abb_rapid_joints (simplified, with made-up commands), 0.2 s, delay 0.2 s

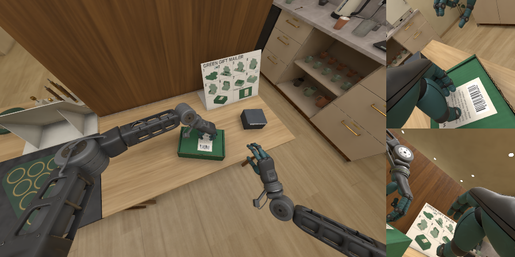R joints -25 76 -30 130 91 53 -44, 423 -257 944, 85 23 -47, 46 12 88, 60, tips 15 9 125, 24 84 125, 6 84 126, -10 40 66. L joints 71 18 -86 79 92 -53 -36, 526 -69 887, 1 2 -100, -2 100 2, 31, tips 15 -25 125, 24 -72 126, 6 -71 127, -10 -40 66. Torso joints 356. Base. Head 0 60. Camera 227 0 1504, 50 0 -87, 0 -100 0
T_ROB_R: MoveAbsJ [-25.1,76.1,-29.9,129.9,90.5,53.3,-44.1], v10, fine, tool0;
T_ROB_R: g_MoveTo 60.4;
T_ROB_R: Set_thumb [15.3,8.7,124.8];
T_ROB_R: Set_index [23.8,83.9,125.5];
T_ROB_R: Set_middle [6.0,84.3,125.6];
T_ROB_R: Set_ring [-10.1,40.5,65.9];
T_ROB_L: MoveAbsJ [70.9,18.4,-86.1,78.8,92.1,-53.4,-35.6], v10, fine, tool0;
T_ROB_L: g_MoveTo 31.4;
T_ROB_L: Set_thumb [15.5,-24.9,124.5];
T_ROB_L: Set_index [23.6,-71.6,125.9];
T_ROB_L: Set_middle [6.3,-71.0,126.6];
T_ROB_L: Set_ring [-10.2,-39.8,65.9];
Set_torso [356.4];
Set_base [0.0,0.0,0.0];
Set_head [0.0,60.0];

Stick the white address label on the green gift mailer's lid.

T_ROB_R: MoveAbsJ [-25.1,76.0,-29.9,129.8,90.4,53.2,-44.1], v10, fine, tool0;
T_ROB_R: Set_thumb [15.4,8.8,124.8];
T_ROB_R: Set_index [23.8,84.1,125.5];
T_ROB_R: Set_middle [6.0,83.8,125.4];
T_ROB_R: Set_ring [-10.1,40.7,65.8];
T_ROB_L: MoveAbsJ [71.3,14.8,-85.9,70.5,95.6,-54.2,-41.4], v200, fine, tool0;
T_ROB_L: g_MoveTo 30.0;
T_ROB_L: Set_thumb [14.9,-24.5,125.0];
T_ROB_L: Set_index [24.0,-69.9,125.8];
T_ROB_L: Set_middle [6.1,-70.4,126.3];
T_ROB_L: Set_ring [-10.2,-39.8,66.0];
Set_base [-0.1,0.0,0.0];
Set_head [-0.1,60.0];
